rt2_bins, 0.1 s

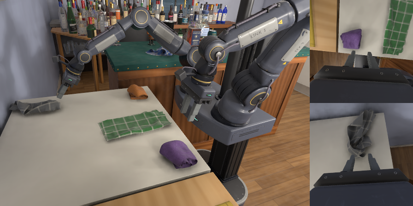R 733 -280 849, 56 -4 -83, -8 -100 0, 41. L 338 209 942, 18 -9 -98, -1 -100 9, 37. Base. Camera 685 681 1301, -37 -79 -49, -91 40 4

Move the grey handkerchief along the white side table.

0 131 128 120 128 128 128 160 128 128 128 128 128 128 170 128 128 128
